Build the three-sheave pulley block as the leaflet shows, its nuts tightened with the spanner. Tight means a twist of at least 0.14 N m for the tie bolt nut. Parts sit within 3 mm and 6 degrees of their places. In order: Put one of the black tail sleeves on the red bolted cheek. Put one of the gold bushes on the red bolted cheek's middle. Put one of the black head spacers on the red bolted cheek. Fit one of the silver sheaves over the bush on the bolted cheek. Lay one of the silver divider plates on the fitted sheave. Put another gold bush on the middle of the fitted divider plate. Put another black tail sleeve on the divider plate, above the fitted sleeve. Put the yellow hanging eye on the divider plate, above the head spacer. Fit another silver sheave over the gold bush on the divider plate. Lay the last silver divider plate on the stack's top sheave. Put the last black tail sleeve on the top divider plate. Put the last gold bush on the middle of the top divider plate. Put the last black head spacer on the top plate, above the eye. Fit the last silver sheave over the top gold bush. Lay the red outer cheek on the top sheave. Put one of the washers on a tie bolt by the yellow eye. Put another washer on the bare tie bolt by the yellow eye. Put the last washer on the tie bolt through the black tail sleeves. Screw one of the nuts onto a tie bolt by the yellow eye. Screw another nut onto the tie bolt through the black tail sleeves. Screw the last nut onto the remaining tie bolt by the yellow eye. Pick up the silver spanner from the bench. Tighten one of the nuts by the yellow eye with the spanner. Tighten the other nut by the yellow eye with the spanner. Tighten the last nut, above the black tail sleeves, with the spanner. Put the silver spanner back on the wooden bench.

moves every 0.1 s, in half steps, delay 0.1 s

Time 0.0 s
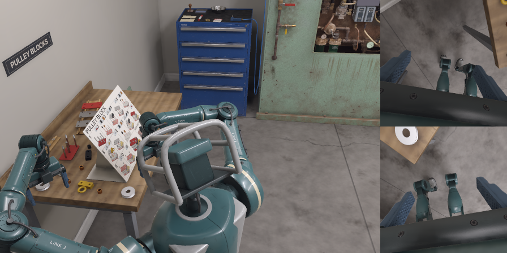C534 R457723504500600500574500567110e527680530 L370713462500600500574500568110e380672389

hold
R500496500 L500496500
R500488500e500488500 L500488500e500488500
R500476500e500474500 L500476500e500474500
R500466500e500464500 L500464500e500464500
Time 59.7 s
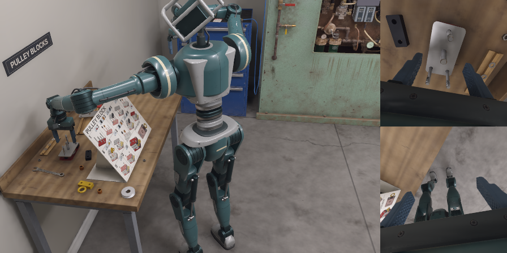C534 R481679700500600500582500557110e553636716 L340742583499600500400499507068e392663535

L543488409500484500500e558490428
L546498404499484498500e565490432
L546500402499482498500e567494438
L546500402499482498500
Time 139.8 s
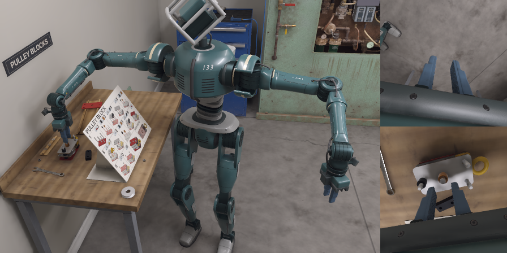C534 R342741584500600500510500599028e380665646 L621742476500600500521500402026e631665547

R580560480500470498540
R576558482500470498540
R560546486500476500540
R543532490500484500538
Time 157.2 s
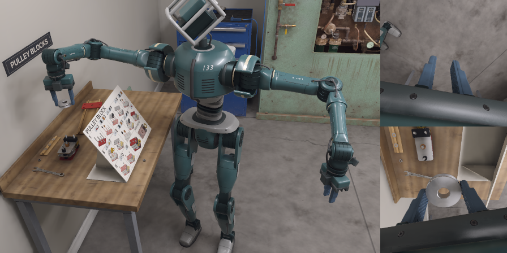C534 R356684571501600500600499506057e380650639 L621742476500600500521500402026e631665547

R436566554502522502500
R450584541500518500500
R469598527500512500500
R482604514
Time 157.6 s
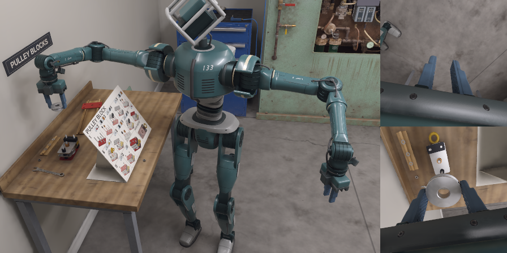C534 R343697583501600500599499489057e380656645 L621741476500600500521500402026e631665547

R493608505500502502500
R498610502
R500608500
R500602500
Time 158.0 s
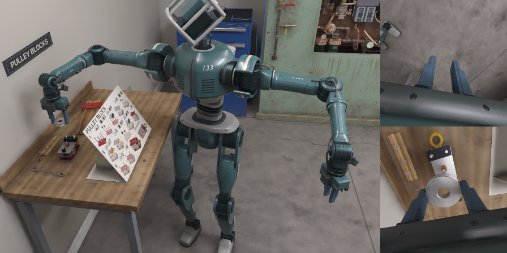C534 R340721585500600501599500486057e381661647 L621742476500600500521500402026e631665547

R500582500
R502556498
R502528500
R500508500
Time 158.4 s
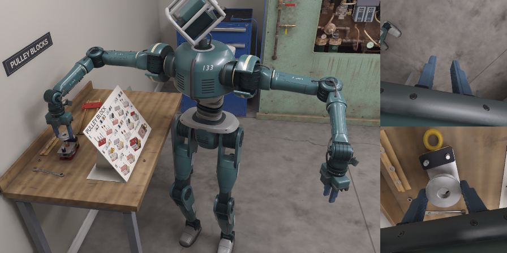C534 R340739585500600500599500486057e380662644 L621741476500600500521500402026e631665547

hold
hold
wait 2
R500514500e497492490 Le498486496
R500528498e495492485
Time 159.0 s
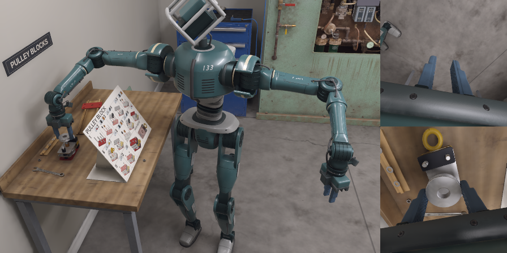C534 R340740585500600500599500486057e380662644 L621742476500600500521500402026e631665547

R502532498e495500487
R502524502e497506494
R500516502e499504494
R500510500e499502494
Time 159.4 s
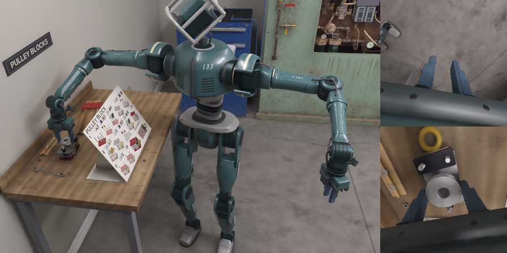C534 R340745584500600500599500486057e379662642 L621742476500600500521500402026e630664547

R500510500e499502494
R500508500e501502494
Re500502496
hold
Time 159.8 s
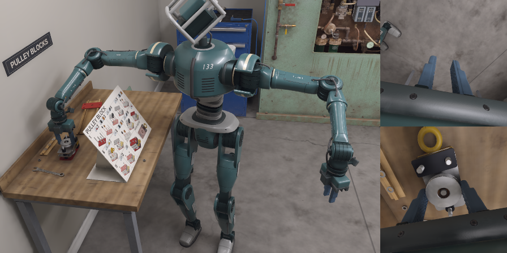C534 R340748584500600500599500486057e379662641 L621741476500600500521500402026e630664547

R500500500
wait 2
R500504500
R502510500
R502514500
R500518500
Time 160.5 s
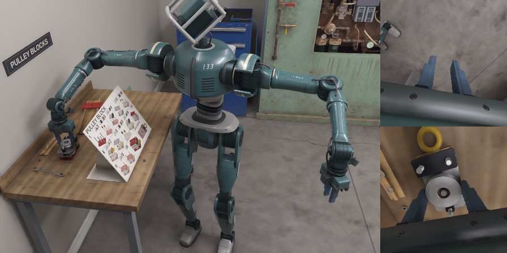C534 R340748584500600500599500486057e379662640 L621741476500600500521500402026e630664547

hold
hold
hold
R502526500
R500532500
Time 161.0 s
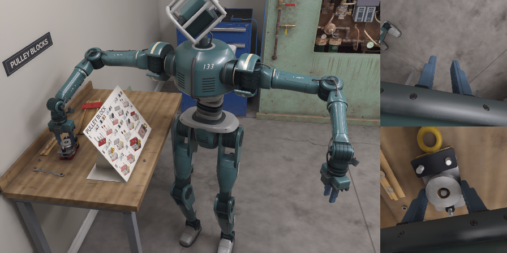C534 R340748584499600500599501486057e379662640 L622742477500600500521500402026e630664547

R502536502
R502536502
R502534502
hold
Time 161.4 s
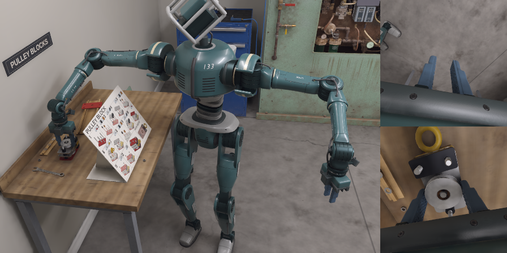C534 R340750584499600499599501485058e379662639 L622742477500600500521500402026e630664547

hold
R502524504
R502522504
R502512504
R502502504502498498510
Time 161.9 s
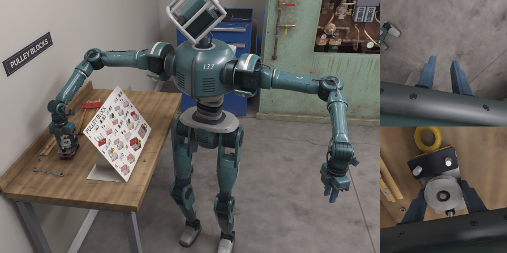C534 R340751584499600499599501485057e378663639 L622742477500600500521500402026e630664547

R502500504
hold
hold
hold
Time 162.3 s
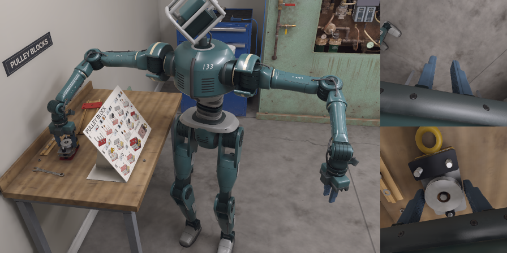C534 R340751584500600500599500486067e379663640 L621741476500600500521500402026e631664547

hold
hold
R500484500
R500470500
R500466500
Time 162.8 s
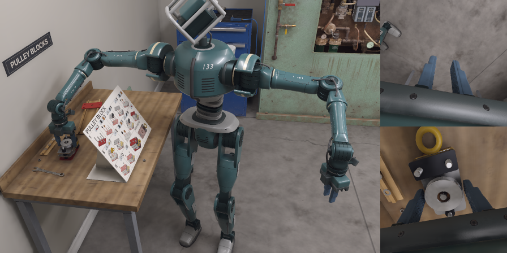C534 R340751585500600501599500486067e379662640 L621741476500600500521500402026e631664547

R500470500
hold
hold
hold
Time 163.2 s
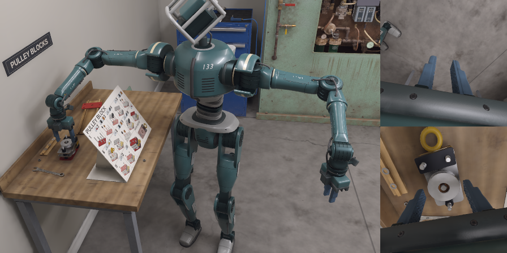C534 R340744584500600500599500486067e379662642 L621741476500600500521500402026e630664547

R500502500500500500460
R500500500500500500460
R500500500500500500465
hold
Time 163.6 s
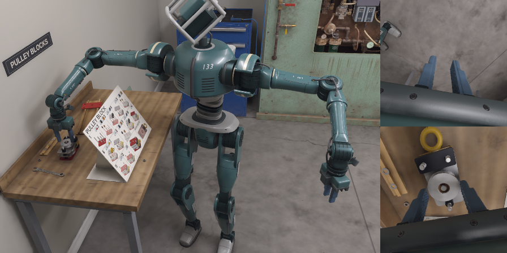C534 R340744584500600500599500486052e379662642 L621741476500600500521500402026e630664547

hold
hold
hold
hold
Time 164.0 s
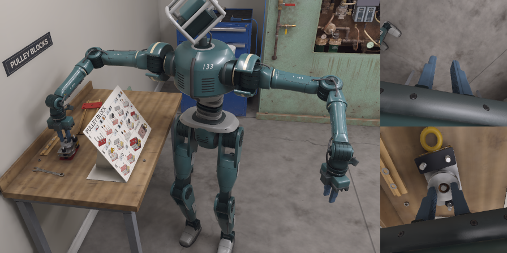C534 R340744584500600500599500486026e379662642 L621741476500600500521500402026e630664547

R500504500
R500510500
R500516500
R500518500
R500520500
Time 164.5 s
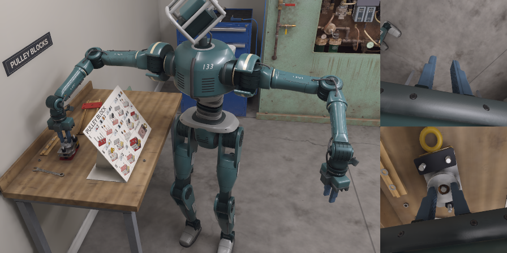C534 R340745584500600500599500486026e379662642 L621741476500600500521500402026e630664547

hold
R500520500500500498500
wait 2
R500526500
R500532500
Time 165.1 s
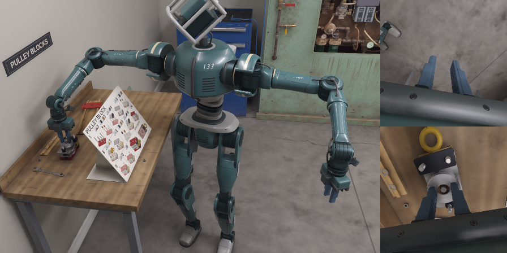C534 R340745584500600500599500486026e379662641 L622742477500600500521500402026e630664547

R500536500
R500540500
R500538500
hold
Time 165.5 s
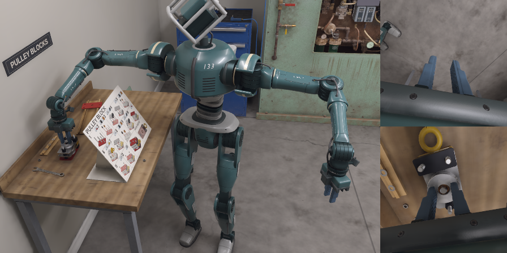C534 R340746584499600500599501486026e379662641 L622742477500600500521500402026e630664547

hold
hold
R500532500
R500536500
hold
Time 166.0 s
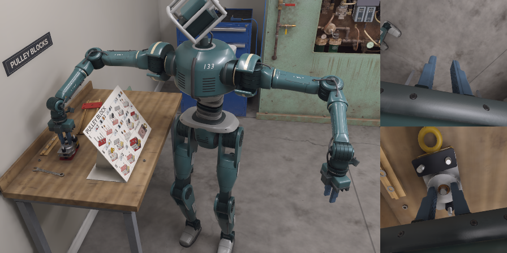C534 R340747584499600500599501486026e379662640 L622742477500600500521500402026e630664547

R500534500
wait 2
R500524500
R500514500
R500506500
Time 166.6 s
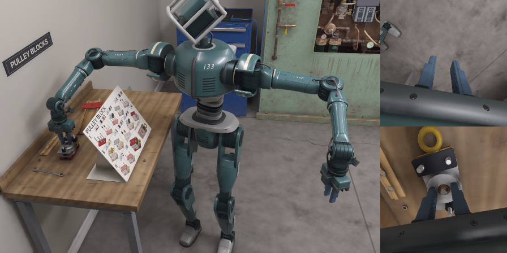C534 R340747584500600501599500486026e379662640 L622742477500600500521500402026e630664547

R500500500
R500498500
hold
hold
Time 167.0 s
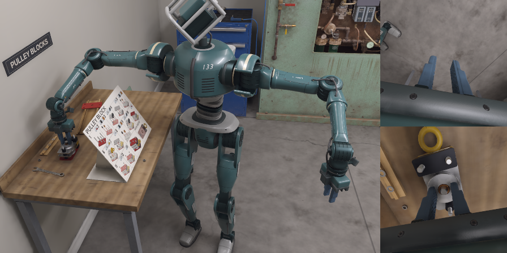C534 R340747584500600501599500486026e379662641 L621741476500600500521500402026e631664547

hold
R500478500
R502458504500502500500
R501450526500510500500
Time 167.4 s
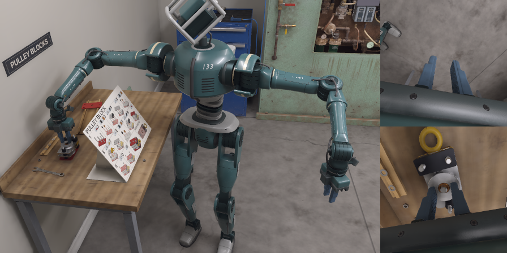C534 R340746585500600501599500486026e379662642 L621741476500600500521500402026e631664547

R502456557500520500540
R502480583500528500540
R502504597500534500540
R502516603500536500540
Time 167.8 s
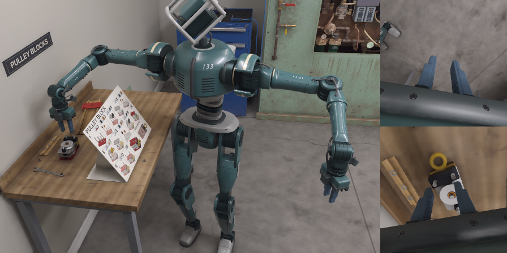C534 R341737598500600500595500470042e383663654 L621741476500600500521500402026e630664547

R502518603500536500534
R502518603500536500500
R503518605500536498500e546516561
R504516603500534498500e547520555
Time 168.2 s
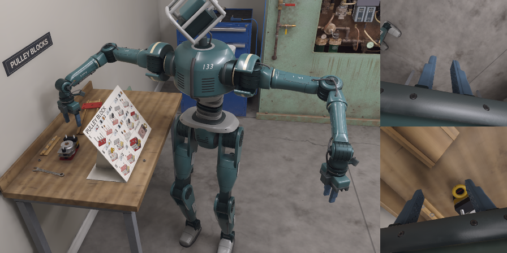C534 R341741620500600500584500446078e392667669 L621741476500600500521500402026e630664547

R504518603500536500500e547516551
R504518603502536500500e546510545
R501516605502536500500e542508538
R502516603500536500500e541508534
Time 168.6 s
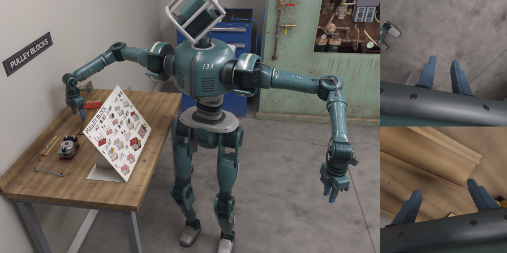C534 R342744639500600500569500428080e402670681 L621741476500600500521500402026e630663547

R504518603500536500500e537506530
R504516603500534500500e536508526
R502516603500534500500e532506521
R502516601500536500500e523510514
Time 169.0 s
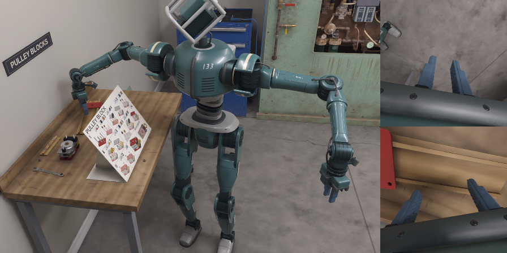C534 R343748664501600499545499411080e410672687 L621741476500600500521500402026e630663547

R502516601502536500500e523508512
R502516601502534500500e515510508
R502516595502532500500e510514503
R502512575500526500500e504508500
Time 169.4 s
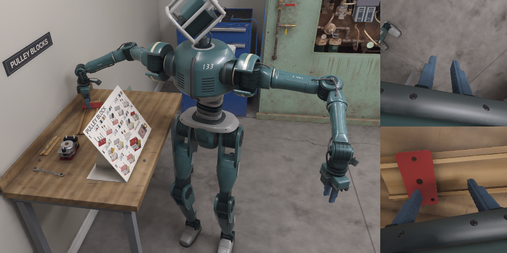C534 R343751686501600500520500402080e414674690 L621741476500600500521500402026e630664547

R501508552500518500500e500508498
R499504526e500504498
R499500508502504500500
R500500500
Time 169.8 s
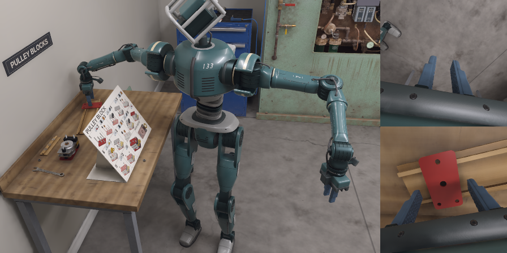C534 R344753695501600499509499400080e415676690 L621741476500600500521500402026e630663547

R500500498500500500500
hold
hold
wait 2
R498516500
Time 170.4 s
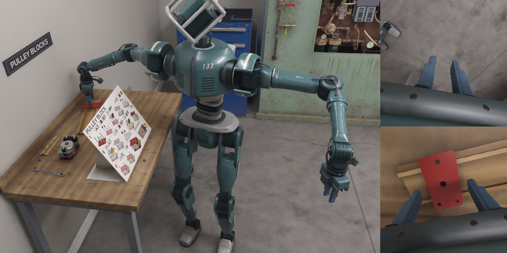C534 R344753695501600500509500400080e415675690 L621741476500600500521500402026e630663547

R498532502
R498532500
R500522500
R500510500
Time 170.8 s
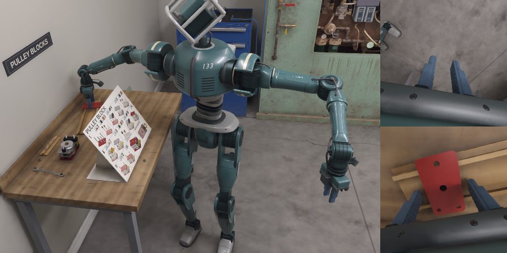C534 R343758695501600500509499400080e413678688 L621741476500600500521500402026e630663547

hold
hold
R500502500500500500475
hold
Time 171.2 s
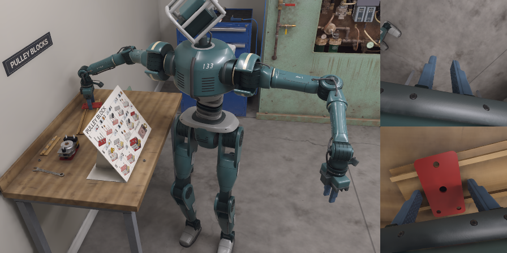C534 R343759695501600500509500400080e413678688 L621741476500600500521500402026e630663547

R500500500
hold
hold
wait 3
R500474500
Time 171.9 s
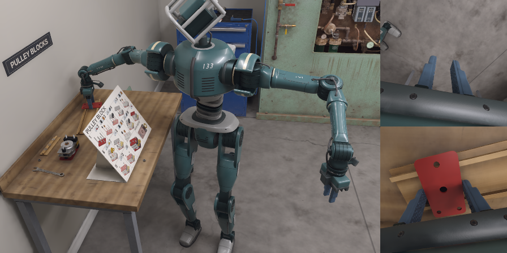C534 R343759695501600500509500400064e413678688 L621741476500600500521500402026e630663547

R500448496500502500500
R502422484500508500500e518466518
R503406466500514500500
R504414440500526500500
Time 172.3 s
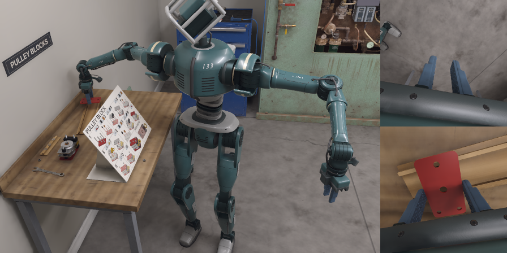C534 R344747693500600500505500400064e415674690 L621741476500600500521500402026e630663547

R507434416500538500500
R508462400500544500500e496488500
R507480392500548500500
R507494388498550500500
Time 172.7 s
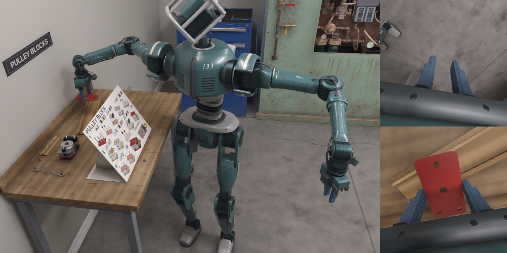C534 R345735678500600501481501402064e417667692 L621741476500600500521500402026e630663547

R509498388498552500500
R509500388500552500500e468506479
R508498386500552500500
R508498386498552500500
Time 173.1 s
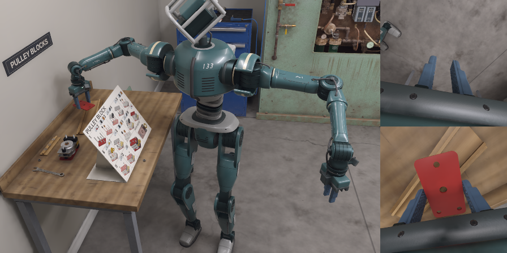C534 R347735651500600501443500418064e411667689 L621741476500600500521500402026e630663547

R509498390498552500500
R509498390500550500500e450498457
R509498388500550500500e449500451
R509498388500552500500e448502442
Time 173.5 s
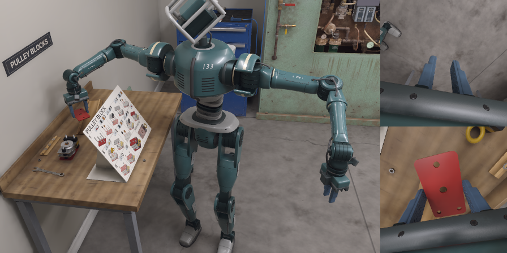C534 R348735627500600501417500444064e401666681 L621742476500600500521500402026e630664547

R507498388500552500500
R507498388498552500500
R509500388498550500500
R509502390500550500500
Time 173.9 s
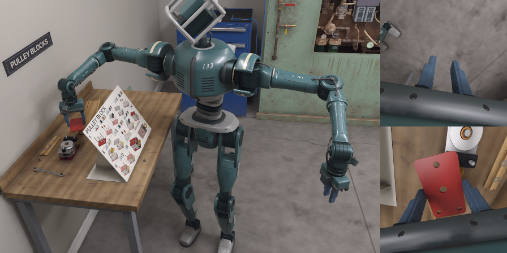C534 R350735603500600500402500479064e390665667 L621741476500600500521500402026e630663547

R508506398500546500500
R507520430500532500500
R504532464500518502500
R499524490
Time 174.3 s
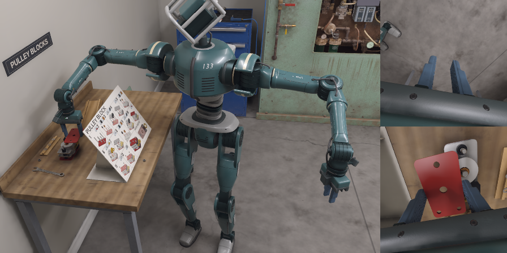C534 R351738585500600501400500507064e382662651 L621742476500600500521500402026e630663547

R500508500498502500500
R500498500
hold
hold
hold
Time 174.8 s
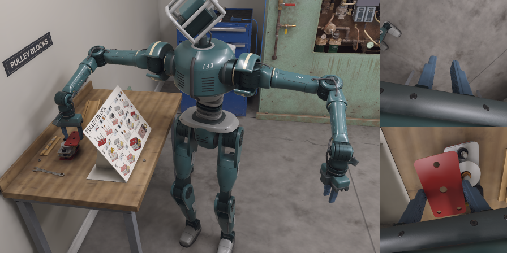C534 R351740584500600500400500509064e381662649 L621741476500600500521500402026e630663547

R478498502
R455500503
R447500505
R451500505
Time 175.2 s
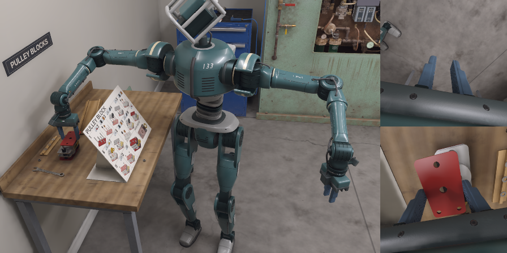C534 R347740584500600500400500509064e380662647 L621741476500600500521500402026e630663547

R470504501
R490508501
R500510500
R502508500
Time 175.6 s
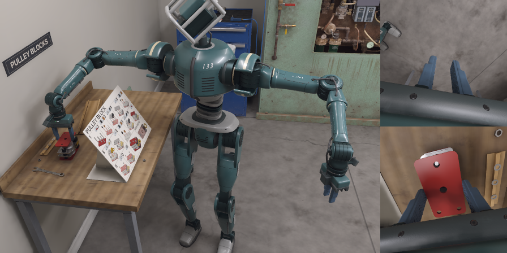C534 R340742585500600500400500509064e380663644 L621741476500600500521500402026e630663547

R500510500
R500510500
hold
hold
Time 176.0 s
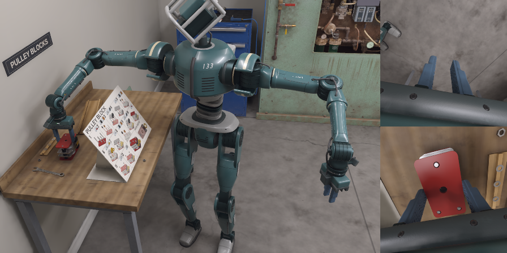C534 R340744585500600500400500509064e379663643 L621741476500600500521500402026e630663547

hold
R500504500
R500512500
R500514500
R500512500
